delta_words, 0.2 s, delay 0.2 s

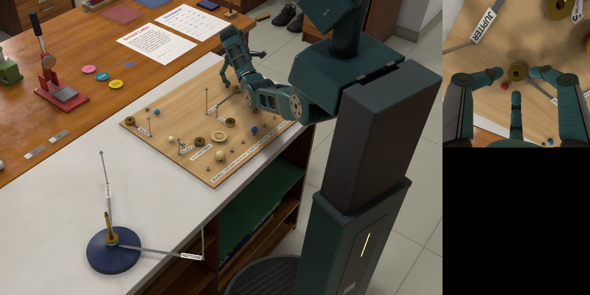R 80 1113 1539, 1 100 0, -46 0 -89, 49, tips 0 -33 152, 29 16 153, -28 16 153. Base. Camera 1167, 1 69 73, 100 -2 0

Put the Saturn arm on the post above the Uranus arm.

R right 1 down 18 near 1 tipaway 0t500500500i500500500m500501500 B500500500
